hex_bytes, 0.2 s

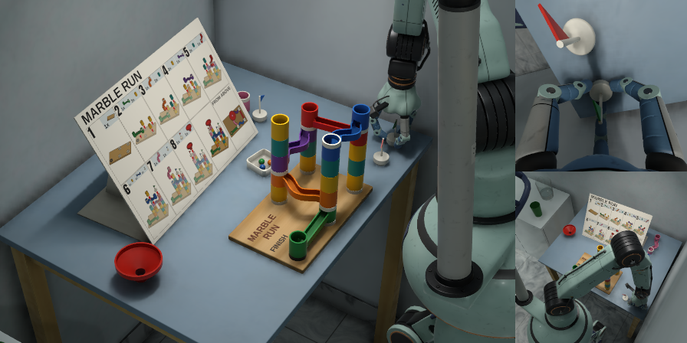R 300 1182 1510, 0 100 0, -22 0 98, 28, tips 0 -23 145, 19 11 144, -19 11 144. Base. Camera 1202, -1 65 76, 100 1 0

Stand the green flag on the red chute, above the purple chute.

80180178E8008007E3E79800800800800800800800800800800800800
